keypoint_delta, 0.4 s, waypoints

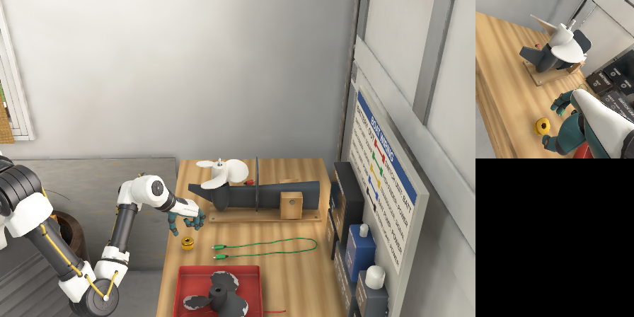R -165 974 1164, 1 100 0, 87 -1 50, 50, tips 15 14 124, 24 79 126, 6 80 125, -10 41 66, -22 39 59. Base. Camera 1872, 0 53 85, 100 1 0

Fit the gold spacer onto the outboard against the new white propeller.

R501535499507501504494501496t500506500i500496500m500496500r500500500l500501499 B501500500
